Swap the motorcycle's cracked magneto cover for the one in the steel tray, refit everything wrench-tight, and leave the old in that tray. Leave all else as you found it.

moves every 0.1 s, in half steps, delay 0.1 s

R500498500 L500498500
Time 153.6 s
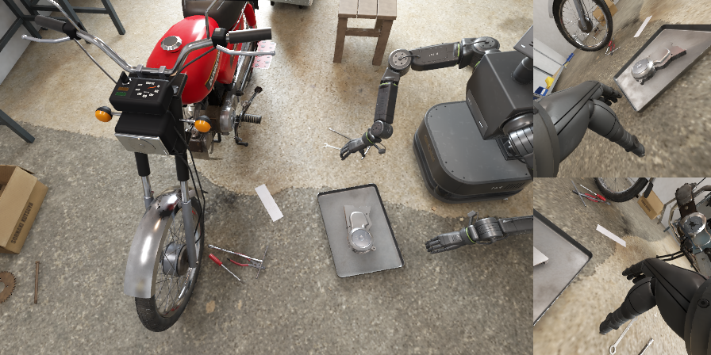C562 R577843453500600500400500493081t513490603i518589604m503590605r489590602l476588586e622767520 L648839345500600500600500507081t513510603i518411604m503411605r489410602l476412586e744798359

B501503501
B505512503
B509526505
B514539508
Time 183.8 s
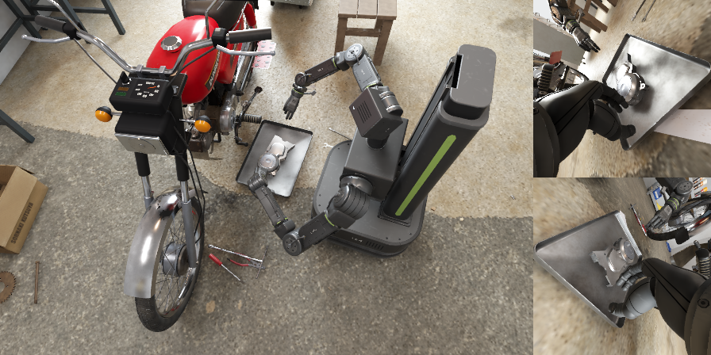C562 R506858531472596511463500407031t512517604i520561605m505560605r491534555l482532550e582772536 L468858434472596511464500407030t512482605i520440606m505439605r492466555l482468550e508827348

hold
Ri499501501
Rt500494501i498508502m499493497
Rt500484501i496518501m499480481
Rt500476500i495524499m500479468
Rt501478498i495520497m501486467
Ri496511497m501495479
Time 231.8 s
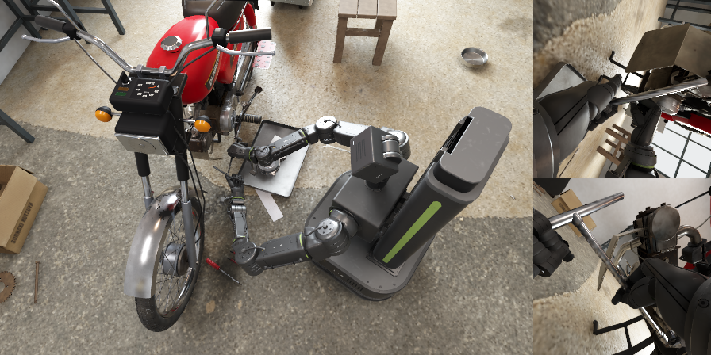C562 R434831455451578539419442514000t511546596i518521593m505539551r491536547l482535543e545797460 L443828434522445580538429441000t546416566i519465547m504463544r490464540l476464537e465799324

hold
hold
R506492500t506518488i503489489r500501499 Li501494499
R503492500t505512493i501494495l500501499 Li501498495m500499496r500499497l500500499
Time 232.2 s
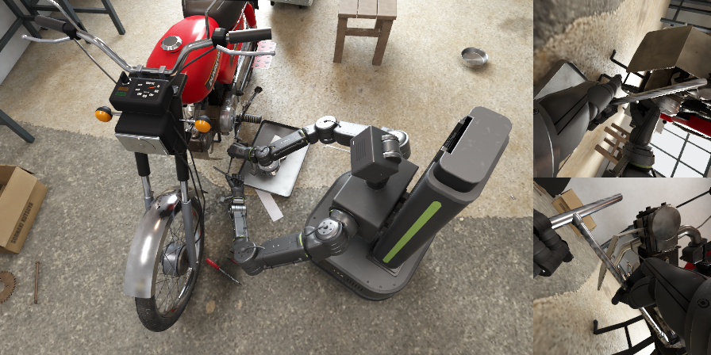C562 R434831455451578539419443514000t511546596i518521593m505539551r491536547l482535543e545797460 L443828434521444580536428441000t546416566i519465547m504463544r490464540l476464537e465798324

Rt504506498i500499500m500499500 Lt502501500i500499504m500502507r500503507l500503507
R503492500t503500502i499505505 Lt504502501i499495524m500497529r501499527l501500523
Rt503498502i498507505m500499501 Lt508504501i500474540m500476547r500480545l499484536
R503494500t503497502i499506504 Lt507503501i501464537m500468541r499467540l497473532
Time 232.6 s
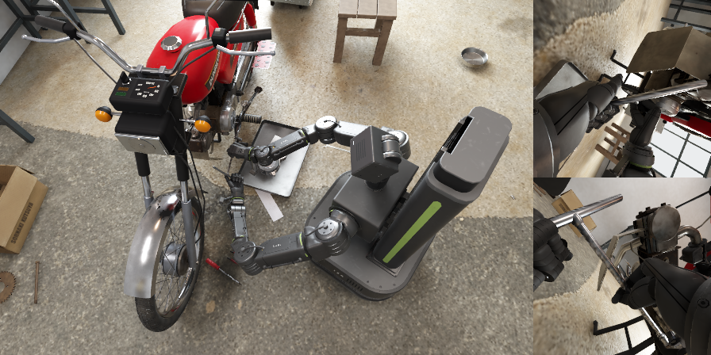C562 R433831455451578539419442513000t510543599i517525597m505539551r491537546l482536542e545797460 L442828433521444580536428441000t548417566i518467559m504466560r490468556l477468551e465798324

Rt503497501i499505503l500500501 Li502465520m500471522l496470519
Rt503495502i499507504 Li501485505m500486507r499486507l498488505
Rt504496502 Lm500492502r500494501l499498500
Li500501499l500503499
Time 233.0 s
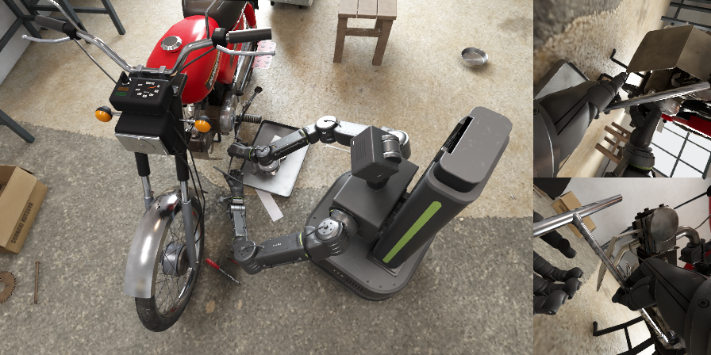C562 R434830455450578538420442513000t510540600i517526597m505539551r491537546l481536543e545797460 L442828434522444580535428440000t554420567i520431589m504434593r489437588l473440578e464798325

Rt504493503i498510506 Li500501499m500496500
Rm500499502r500499501l501499501 Lr500499500
Rt504494502i498509505
Rr500499502
Rt505495503i499506503r500500501
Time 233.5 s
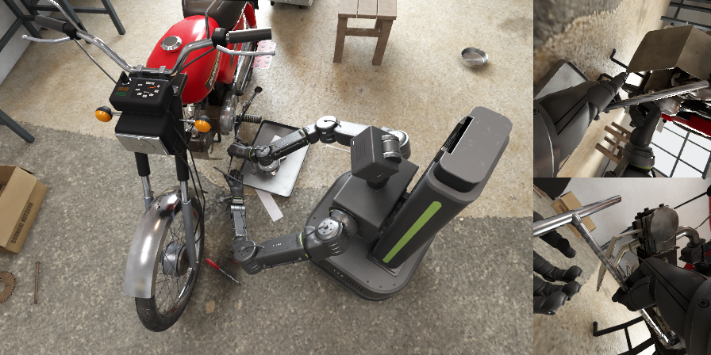C562 R434830455450578538420442513000t508540600i517528599m505538552r492536547l482535543e545797460 L442828434522444580536428440000t554420567i520432588m504429594r489434589l473442577e465798325

Rt505494503i499507504m500499503
hold
Rl500500501
Ri499505502
Ri499505502
Rt506495502
R503498500t506496502i499503501
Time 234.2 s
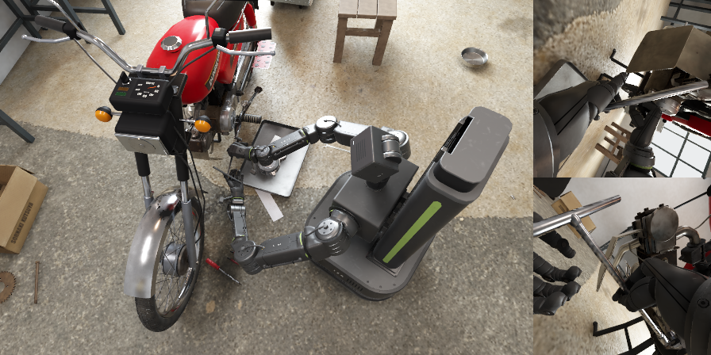C562 R434830455450578538420442513000t508537601i516530600m505537552r492536548l482535545e545797460 L442828434522444580536428440000t554420567i520432588m504429593r489434589l473442577e465798325

Rt507497502i500502501m500500502l500500499
Rt507498501m500500501r500500499
hold
Rl500500499
Rt506497502i500502501
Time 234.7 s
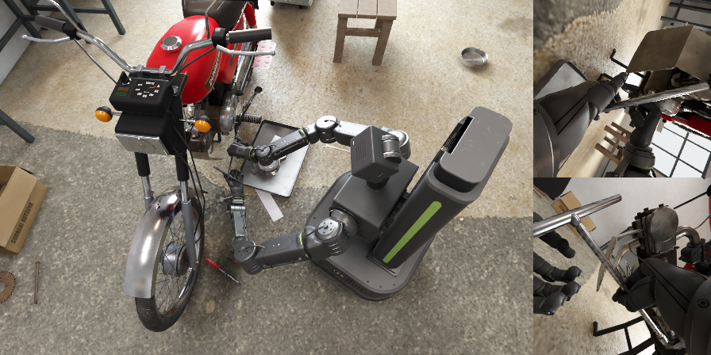C562 R434830455450578538420442513000t508538601i516529600m505538552r492536548l481535544e545797460 L442828434522444580536428440000t554420567i520432588m504429593r489434589l473442577e465798325

L497506497
L491520495e497498516
L483538483499500504500e497498519
Ri500503501 L476552463498500509500
Ri500502501 L476548452497500519500
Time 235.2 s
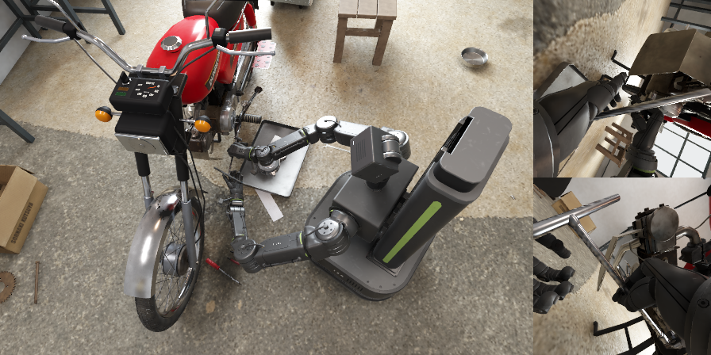C562 R434831455450578538420442513000t508537601i516529600m505538552r492536548l481535543e545797460 L441830433522444580536428440000t554420567i520432588m504429593r489434589l473442577e464798327

Rt507499501 L478530452495498530500
Rt507503500i501500500r500501499 L486510461491496540500
L491496471492494546500
L493490475492496546500
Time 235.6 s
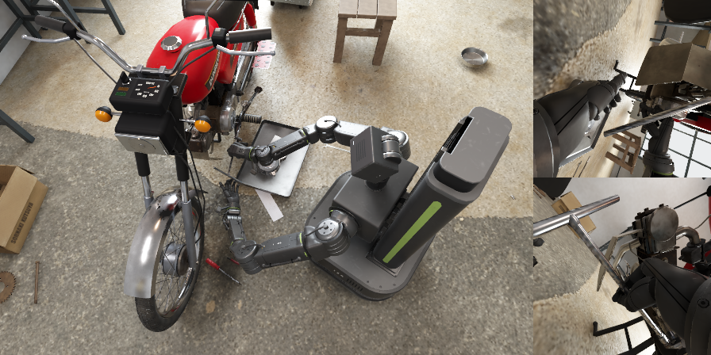C562 R434830455450578538420442513000t508536602i517528599m505537553r492536547l481535543e545797460 L437838425529450582547433442000t554420567i520432588m504429593r489434589l473442577e465798325

Ri500501501 L493488478493496547500
L493486478493496547500
L496486478492496549500
L496486478490496547500
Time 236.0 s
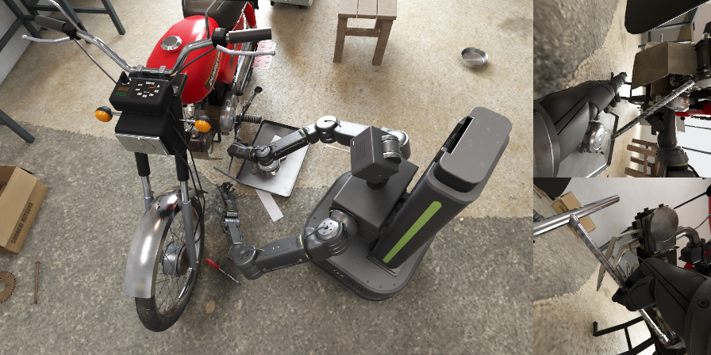C562 R434830455450578538420442513000t508536602i517528600m505537553r492537547l481535543e545797460 L436837421539463585565446447000t554420567i520432588m504429593r489434589l473442577e465797320

L496488478492496546500
Rt508503500 L496488478492496546500
L496486478493496547500
L494486479493496544500
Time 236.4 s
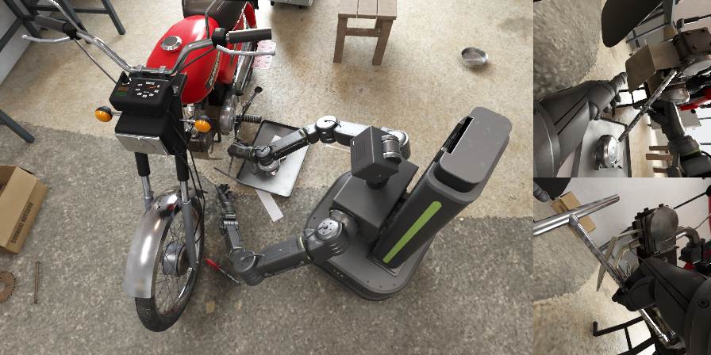C562 R434830455450578538420442513000t508536602i517529600m505537553r492537547l481535543e545797460 L436835418544478587577460451000t554420567i520432588m504429593r489434589l473442577e465795314

L496490483495496536500
L499494489497498524500
L500494494
L500496497499500504500
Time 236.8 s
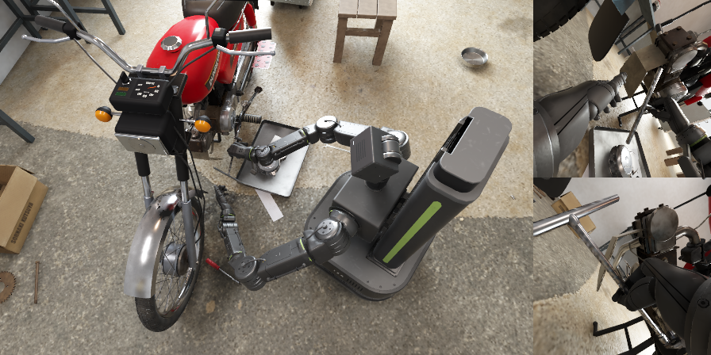C562 R434831455450578538420442513000t508536602i517529600m505537553r492537547l481535543e545797460 L435834414546493589586480454000t554420567i520432588m504429593r489434589l473442577e466795310

L500498500499500502500
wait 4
L503496500
hold
hold
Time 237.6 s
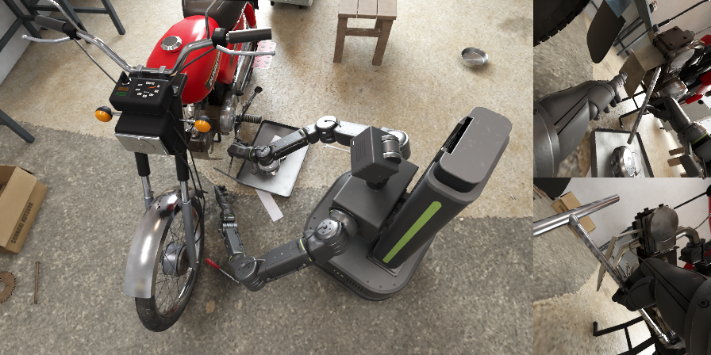C562 R434830455450578538420442513000t508536602i517529600m505537553r492537547l481535543e545797460 L435834414546495589587481454000t554420567i520432588m504429593r489434589l473442577e466795310

hold
L502498501
Lt499499500i500495503m500497502r500500501
Lt497497498i501476507m500483507r499492505l500497502
Lt495496498i502458501m500465507r498473508l498485506
Lt495495497i502457491m500452494r497458502l496468504
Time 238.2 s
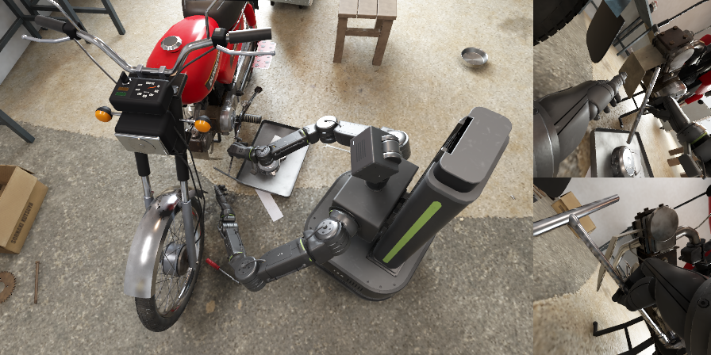C562 R434830455450578538420442513000t508536602i517529600m505537553r492537547l481535543e545797460 L435834414546495589587481454000t553419566i520425592m504424597r489432590l473442577e466795310

Lt496496498i502472487m500463488r497458491l495464497
Lt496497498i501487491m500482489r498474488l496473491
Li500497498m500493494r500491494
Rt507503500 Lt499501502i500504504m500504503r500499499
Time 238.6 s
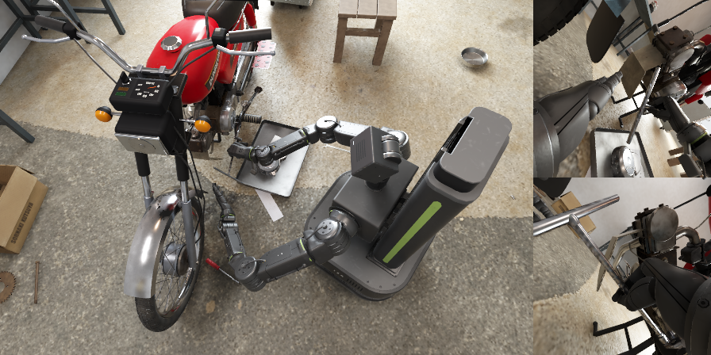C562 R434830455450578538420442513000t508536602i517529600m505537553r492537547l481535543e545797460 L435834414546495589587481454022t548414563i522381583m504376591r485385588l468404578e466795310

Rt508503500 Lt498507508i501509508m500543517r501518511l500505504
Rt507503500i501500500 Lt494513513i502519515m500583499r504563509l504534514
Lt486517513i502522515m500581465r506583477l512564497
Lt483514509m501548451r505562451l514560468
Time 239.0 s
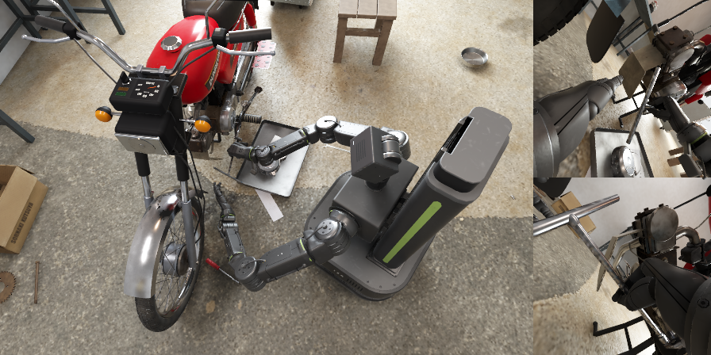C562 R434830455450578538420442513000t508536602i517529600m505537553r492537547l481535543e545797460 L435834414546495589587481454002t544419571i523390591m503419606r487406599l468410582e466795310

Lt488509504l516532461
Rt507504499 Lt494504500i500504501l506505473
Lt499503501m500500494l499500490
Rt508504499 L502498504t500502500r500500498l500500496
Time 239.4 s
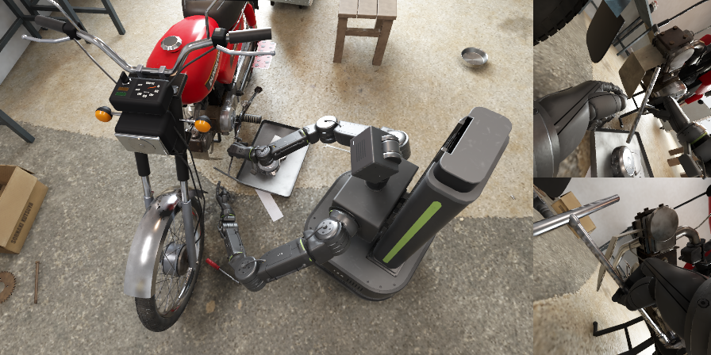C562 R434830455450578538420442513000t508536603i517528599m505538553r492537547l481535543e545797460 L435834414546495589587481454000t528432579i525406602m504467558r492469552l482469552e466795310

Ri500501500 L511502530
L522506557
L536514550t499500500e504526532
Rt509504499i500502501 L547518525e511526509
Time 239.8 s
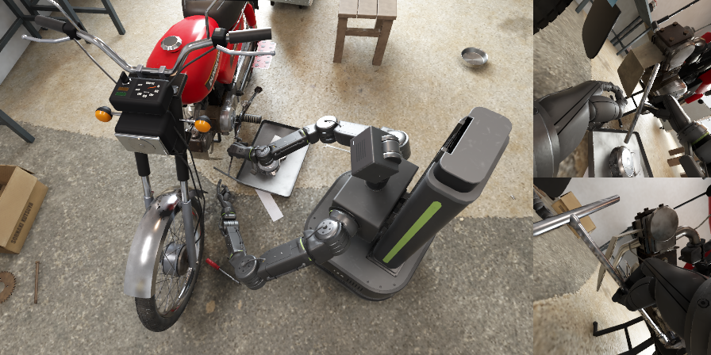C562 R434830455450578538420442513000t508536602i517528599m505538553r492537547l481535543e545797460 L436834417546495589587481454000t528435579i524408602m504467554r492468549l482469546e466796313

L562516499e517524480
Ri499502502 L576510486e524526463
L581488483e527520451
Rt509503500 L577464485503500500500e526512449
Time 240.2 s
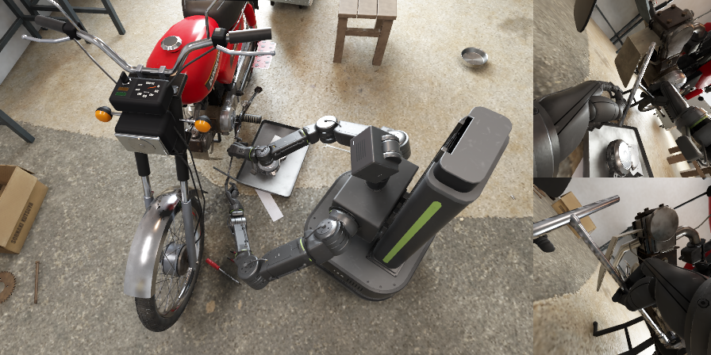C562 R434831455450578538420442513000t508537602i517528599m505538553r492537547l481535543e545797460 L446838421546495589587481454000t527434579i524408602m504467554r492468549l482469546e469801311

L560438489e518500452
L539422495i500501501
L508414499
Rt508501500i499504502r500500501l501500500 L480416504i501502501
